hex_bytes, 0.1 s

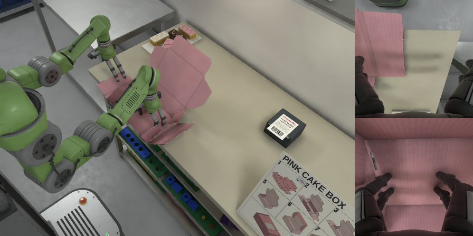R -88 1061 815, 1 100 1, -65 0 76, 90, tips 19 -53 147, 18 53 146, -18 53 147, -18 -53 146. L -304 1043 1101, 1 100 0, -64 1 77, 126, tips 18 101 127, 18 -99 131, -18 -103 128, -18 102 129. Base. Camera 1958, 2 79 61, 100 -2 0

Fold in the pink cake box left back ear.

8008008008008008004B68008008008008008008008008008008008006E882182C80479B803000800800800800800800800800800800800800800800800
